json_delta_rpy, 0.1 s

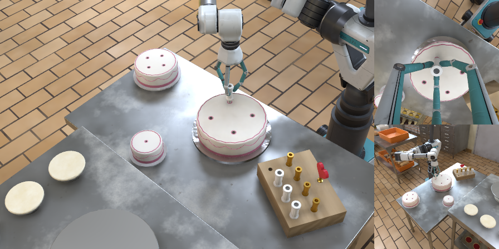R 469 -225 148, 0 0 -100, -13 99 0, 16, tips 0 -14 199, 13 7 199, -12 7 199. Base. Camera 1246 674 1292, -37 -56 -74, -80 60 -6

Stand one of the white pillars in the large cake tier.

{"arm": {"position": {"x": 0.0, "y": -0.1, "z": -4.5}, "grip": 0.01, "thumb": {"thumb_x": 0.0, "thumb_y": -1.0, "thumb_z": 0.7}, "index": {"index_x": 1.2, "index_y": 1.2, "index_z": 0.5}, "middle": {"middle_x": -1.4, "middle_y": 0.9, "middle_z": 0.9}}}
